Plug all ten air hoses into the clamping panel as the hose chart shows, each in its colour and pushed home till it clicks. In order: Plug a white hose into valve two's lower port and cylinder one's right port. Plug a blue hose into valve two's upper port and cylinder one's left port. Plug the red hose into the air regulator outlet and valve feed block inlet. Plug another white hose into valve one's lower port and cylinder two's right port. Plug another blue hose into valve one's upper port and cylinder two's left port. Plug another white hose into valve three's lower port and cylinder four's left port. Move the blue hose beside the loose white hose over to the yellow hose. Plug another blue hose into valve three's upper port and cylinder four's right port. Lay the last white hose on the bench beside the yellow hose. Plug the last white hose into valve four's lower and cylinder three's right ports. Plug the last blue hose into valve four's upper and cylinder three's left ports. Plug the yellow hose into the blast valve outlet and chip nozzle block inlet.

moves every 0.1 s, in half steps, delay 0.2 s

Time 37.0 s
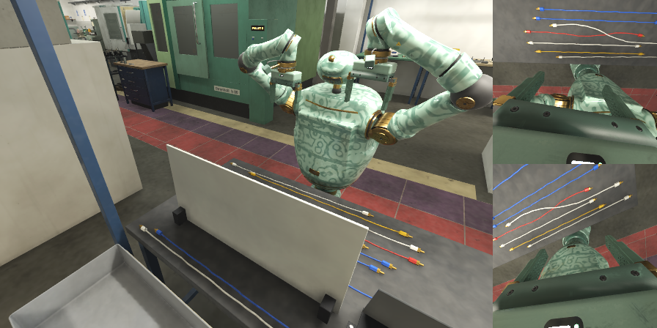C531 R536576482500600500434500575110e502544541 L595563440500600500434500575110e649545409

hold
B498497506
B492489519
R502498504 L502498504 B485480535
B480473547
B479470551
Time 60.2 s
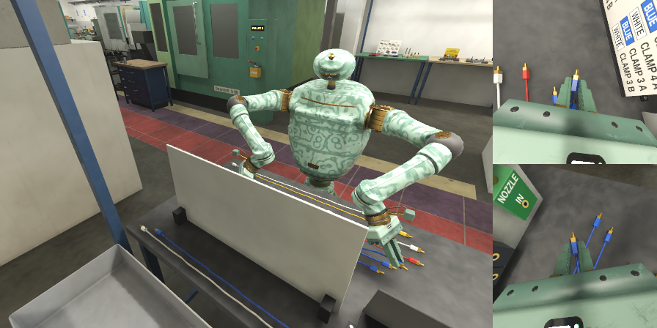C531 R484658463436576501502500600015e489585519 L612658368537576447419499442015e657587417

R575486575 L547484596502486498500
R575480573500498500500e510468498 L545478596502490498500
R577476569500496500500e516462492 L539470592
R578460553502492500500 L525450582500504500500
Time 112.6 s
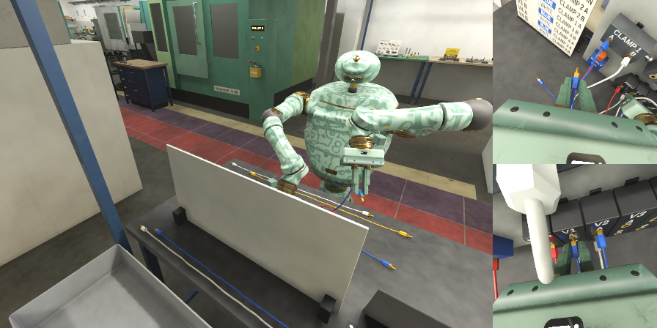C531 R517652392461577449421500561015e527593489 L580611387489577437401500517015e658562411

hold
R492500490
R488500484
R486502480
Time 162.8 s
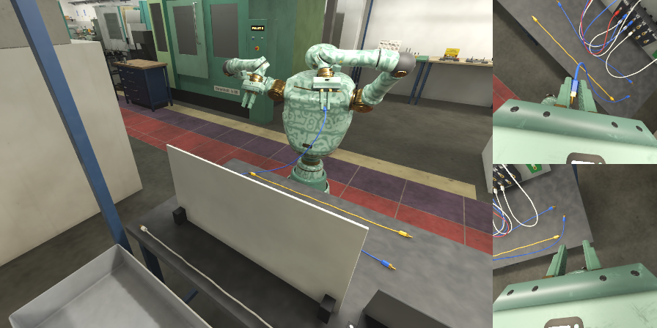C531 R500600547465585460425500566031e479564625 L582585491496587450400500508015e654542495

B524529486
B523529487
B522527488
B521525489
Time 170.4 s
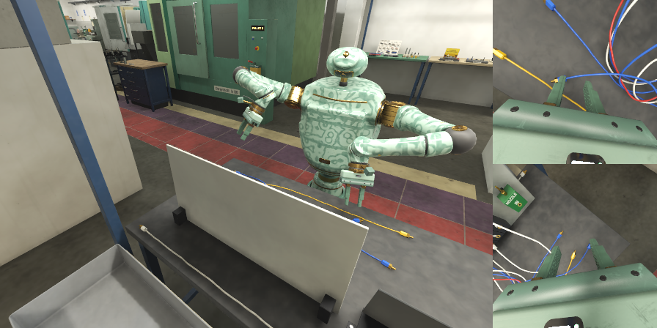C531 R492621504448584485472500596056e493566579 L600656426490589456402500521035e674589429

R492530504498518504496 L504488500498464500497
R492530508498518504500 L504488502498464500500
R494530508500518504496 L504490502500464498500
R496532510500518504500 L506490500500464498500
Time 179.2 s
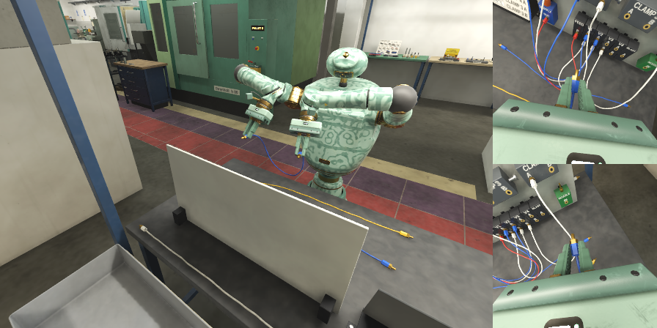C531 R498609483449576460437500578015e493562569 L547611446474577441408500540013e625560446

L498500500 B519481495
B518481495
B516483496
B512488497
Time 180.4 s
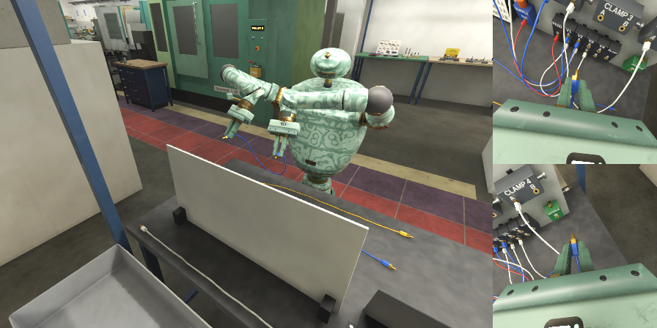C531 R479610483449577461439500579015e478562570 L527612445474577442409500542013e607560444

hold
hold
hold
hold
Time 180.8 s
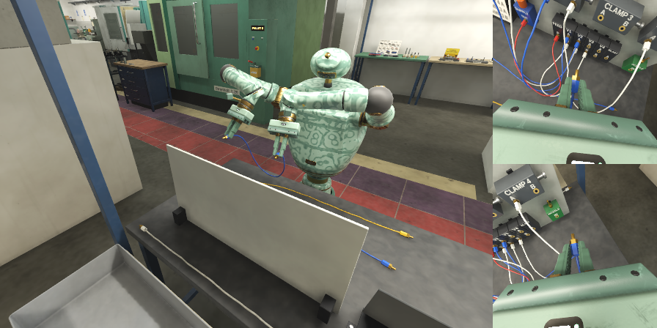C531 R479610483449577461439500579015e478562570 L527611445474577442409500542013e607560444

hold
hold
R496504486500496500500 L494516492500504500500
R488508472500494500500 L486536480500508500500
R482512456500490500500 L478556468500512500500
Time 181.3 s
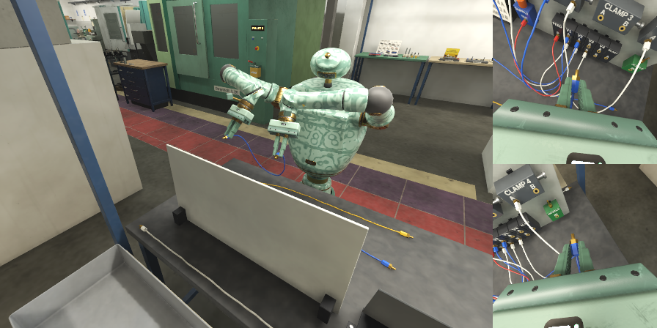C531 R479610483449577461439500579015e478562569 L527612445473577442409500542013e606561443

R478514446500488500500 L474568462500514500500
R473516438498486500500 L472576458500516502500
R471518432498484500500 L470580454500516502500
R471520428498482500500 L466580450500516500500
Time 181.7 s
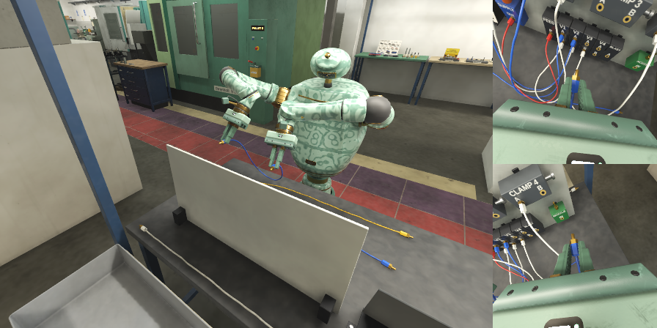C531 R475612474452577458434499575015e477564564 L523623439470577444413501548013e606568440

R471520428498484500500 L462578450502514498500
R471518432498484500500 L458570448506512498500
R471516438498486500500 L456562446508508496500e472566508
R474510446498490500500 L456546448508504496500
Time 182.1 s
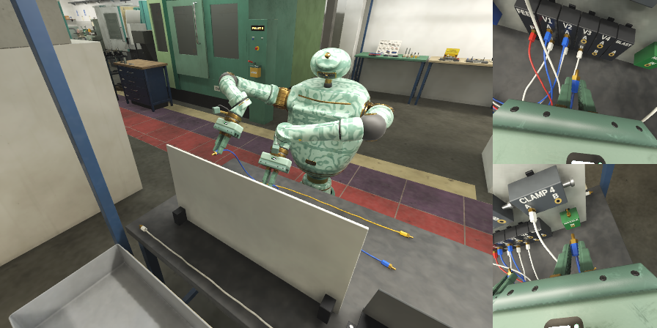C531 R468617459457577453425500567015e477569555 L515640428464578448418501558013e603582438

R476506456498494500500 L460530452506502496500
R482500468 L468512460
R488498480 L478502470
R494498490 L488498484
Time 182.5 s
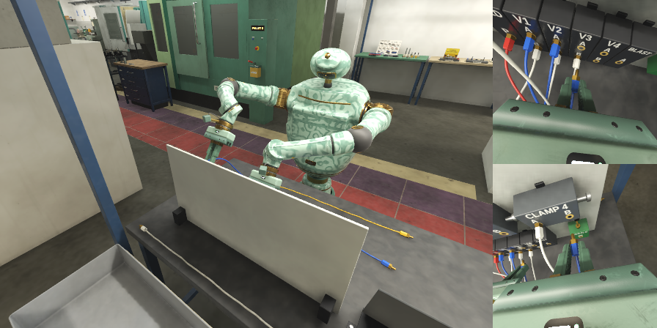C531 R461620446462577449420500561015e479574545 L504652416466583455420500561013e594595443

hold
hold
hold
hold
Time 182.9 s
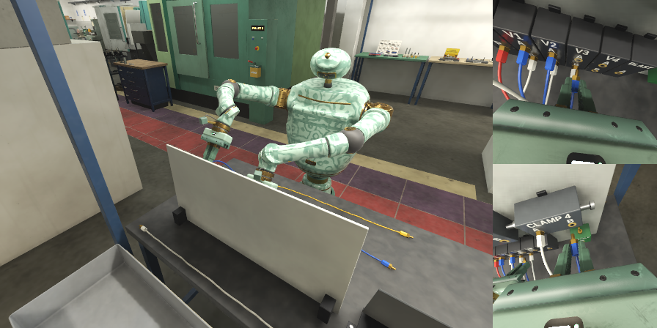C531 R460620444461577449420500560015e480575544 L502652413465582455421500561013e593596444

R492498494 L496496492
R484496488 L492496482
R486498488 L492498484
R492498490 L494498490
R496496492 L494496492
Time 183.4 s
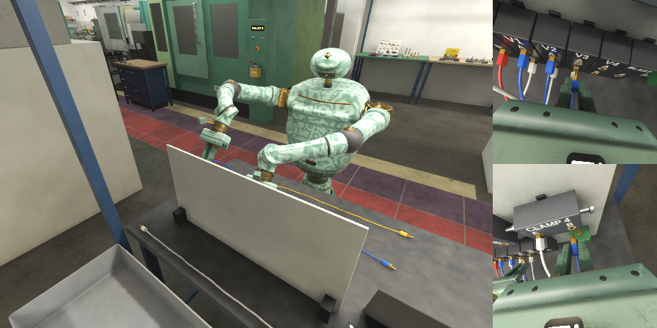C531 R458620442462577449420501561015e481575542 L500652410466582455421500561013e591597446

R496498492 L494496492
R492498490 L492496490
R492498490 L492498488
R494498492
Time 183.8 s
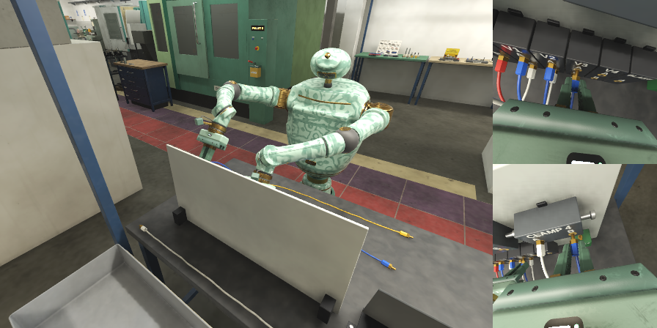C531 R456620440462577449420500561015e482576540 L499652409466583455421500561013e588598448

L494498492
hold
L498496496
hold
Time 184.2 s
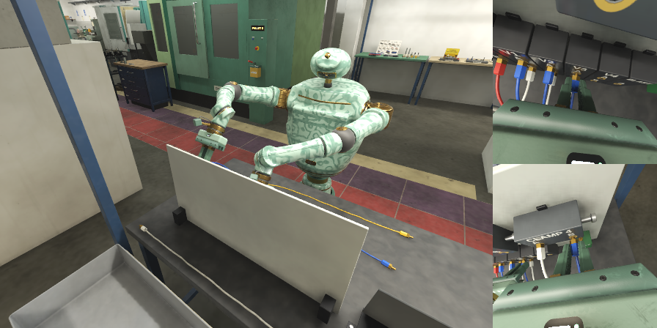C531 R456620439462577449420500561015e482576539 L498652408466583456420500561013e587598450

R496498496
R492498490 L492496488
R488498484 L486496482
R484500478 L482494476
R480500474 L480496472494500504500
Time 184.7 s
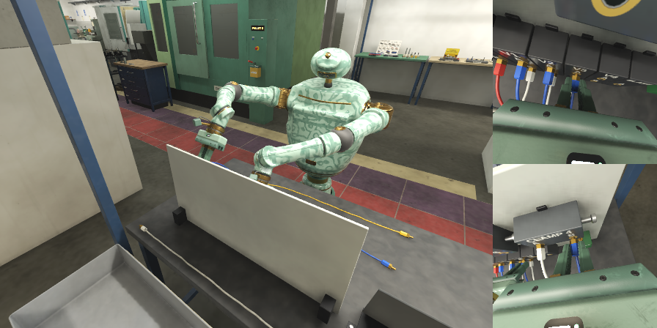C531 R455620439462578450421500561015e483577537 L498652407467584457420500560013e585599453

R482500476 L484496476
R486498482 L486496480
R494498492 L494496490
R502498502 L502498502
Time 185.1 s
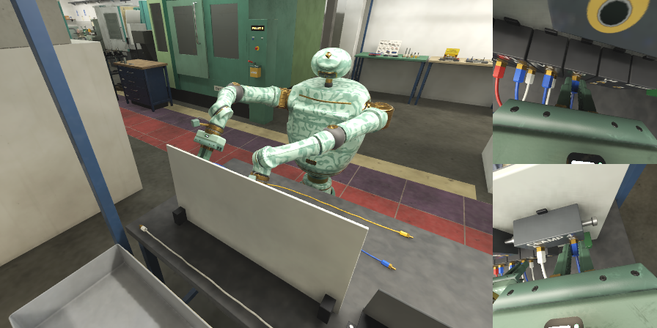C531 R455620438462578450421500561015e484577535 L497652406467584456420500560013e581600458

R504498504 L504498504
R502498504
hold
hold
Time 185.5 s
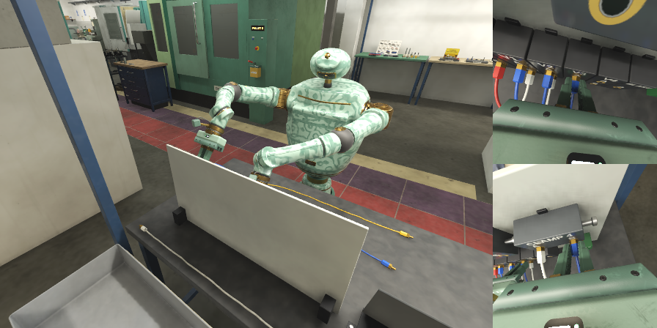C531 R455620438461577449420500560015e482576538 L497652406465582455420500561013e586598450

R502498502500500500516 L502496502500500500517
hold
hold
hold
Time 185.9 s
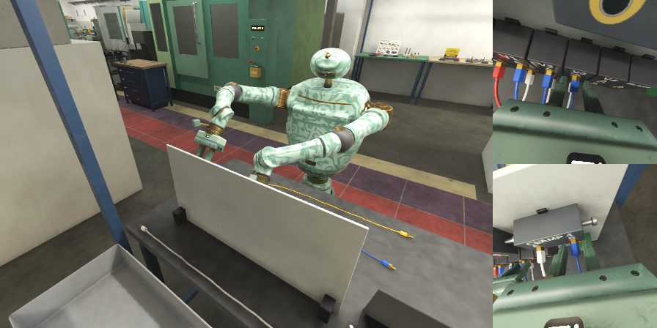C531 R455620438462577449420501560031e482577538 L497652406465582455420500561030e586598450

L502500500
hold
hold
hold
R508484512 L508484514494500504500
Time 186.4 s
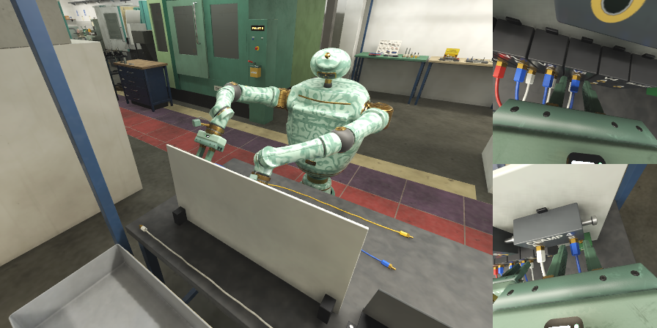C531 R455620438462577449420500560031e482577538 L498652406465582455420500560030e587598450

R516470526 L520470528488498508500
R530468546500502502500 L542466548490496508500
R539474562500506502500 L561472563494492504500
R543478576502508500500 L573470565498488502500
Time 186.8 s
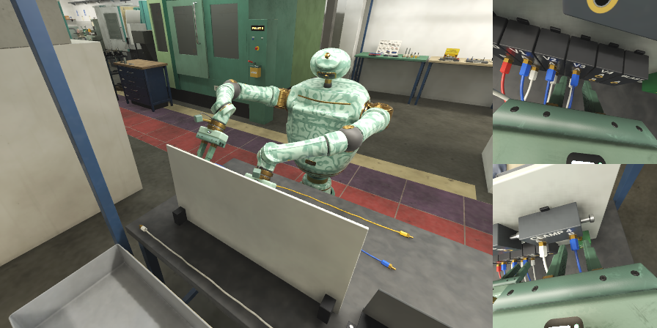C531 R458616443461576449421500561031e481573544 L502647412462577449420500559030e595592442

R543482584502508498500 L577462559502486500500e546450476
R543484586504508496500 L580452553504482498500e546450482
R541482586504508496500 L582446545506480496500
R539482588506508496500 L582444541506480496500
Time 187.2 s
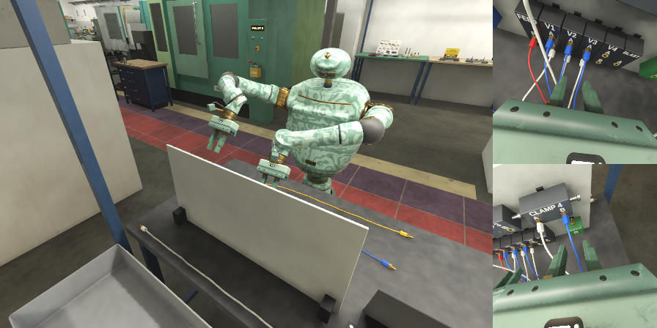C531 R468611460458577451424500565031e478567558 L518639425467577445414499551030e606581436

R537482590506508496500 L582442539504480496500
R537482590506508496500 L580438537504480498500
R535482590506506496500 L580438535506480498500
R535482588506506494500 L582438533506480496500
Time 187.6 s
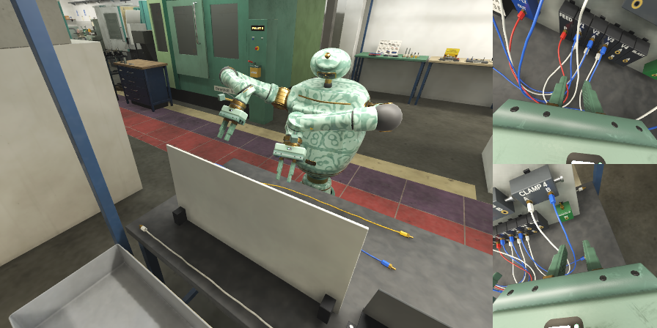C531 R476607479458579456428500569031e477563572 L536626433476579443408499538030e615568435

R535482588506508494500 L582436533506480496500
R535482590508508494500 L580436533504480498500
R535480588506506496500 L580438533504478498500
R533482578506506496500 L574442531506480498500e544464512
